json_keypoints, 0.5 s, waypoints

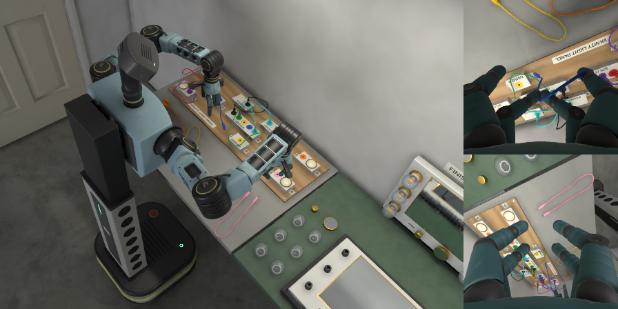R 311 -440 303, 5 13 -99, -92 40 0, 31, tips 19 -24 131, 19 24 131, -19 24 131, -19 -24 131. L 406 4 214, 0 -1 -100, 43 90 -1, 94, tips 17 56 131, 19 -54 131, -19 -6 127, -19 6 128. Base. Camera -441 -940 1500, 45 42 -79, 74 -66 7
{"right": {"points": [305.5, -454.7, 421.8, 335.0, -449.9, 302.8, 288.0, -429.4, 303.0], "thumb": [18.5, -23.6, 130.7], "index": [18.6, 23.9, 131.0], "middle": [-18.6, 23.7, 130.9], "ring": [-18.6, -24.0, 130.6]}, "left": {"points": [406.0, 4.9, 333.7, 430.7, 55.0, 213.1, 381.3, -47.8, 214.2], "thumb": [16.8, 56.5, 130.8], "index": [18.6, -53.8, 131.2], "middle": [-18.6, -5.6, 127.2], "ring": [-18.6, 6.1, 127.9]}, "base": [0.0, 0.0, 0.000]}

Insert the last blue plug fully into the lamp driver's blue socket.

{"right": {"points": [304.1, -455.4, 421.7, 333.8, -450.6, 302.7, 286.7, -430.0, 302.9], "thumb": [18.5, -23.6, 130.6], "index": [18.6, 24.4, 130.9], "middle": [-18.6, 24.0, 130.4], "ring": [-18.6, -24.1, 130.6]}, "left": {"points": [395.0, -1.4, 330.5, 419.1, 49.6, 210.6, 370.6, -52.0, 210.4], "thumb": [19.0, 54.9, 130.7], "index": [18.6, -53.6, 131.1], "middle": [-18.6, 3.5, 122.9], "ring": [-18.6, -3.4, 123.3]}, "base": [-0.1, 0.1, 0.001]}
